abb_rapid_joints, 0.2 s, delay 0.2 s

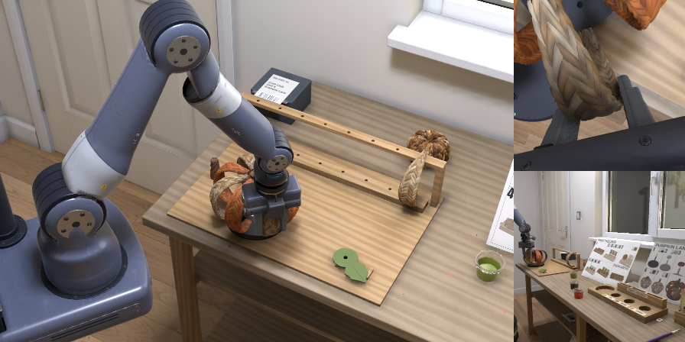R joints 4 42 104 6 34 -89, 445 -12 850, 1 6 -100, 98 -18 0, 40. Torso joints 521. Base. Camera -55 -1100 2115, 29 67 -68, 91 -41 -2
MoveAbsJ [3.9,41.6,104.4,6.4,33.7,-88.9], vmax, fine, tool0;
g_MoveTo 39.7;
Set_torso [521.4];
Set_base [0.0,0.0,0.0];

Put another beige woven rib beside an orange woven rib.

MoveAbsJ [-0.8,44.1,103.3,7.2,32.0,-84.8], vmax, fine, tool0;
g_MoveTo 29.8;
Set_base [0.0,-0.1,0.0];
